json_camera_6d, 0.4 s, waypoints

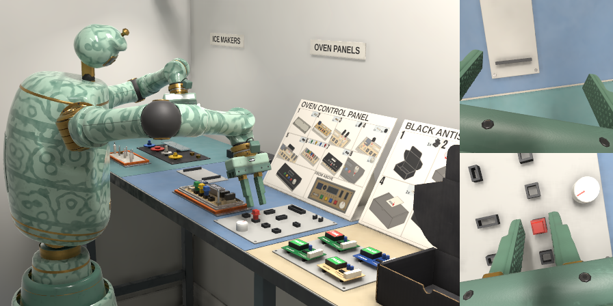R 68 127 1615, 22 97 -12, -85 13 -51, 28. L -163 -82 2105, 10 98 -18, -97 6 -23, 110. Base. Camera 556, 0 -97 -23
{"right": {"position": [0.068, 0.127, 1.615], "rotation": [0.483, -0.211, -0.850, -0.848, 0.128, -0.514], "gripper": 0.028}, "left": {"position": [-0.163, -0.082, 2.105], "rotation": [0.210, -0.201, -0.957, -0.972, 0.058, -0.226], "gripper": 0.110}, "base": [0.000, 0.000, 0.000]}

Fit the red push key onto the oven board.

{"right": {"position": [0.069, 0.144, 1.620], "rotation": [0.484, -0.210, -0.850, -0.848, 0.127, -0.514], "gripper": 0.028}, "left": {"position": [-0.163, -0.082, 2.105], "rotation": [0.210, -0.201, -0.957, -0.972, 0.059, -0.226], "gripper": 0.110}, "base": [0.000, 0.000, 0.000]}
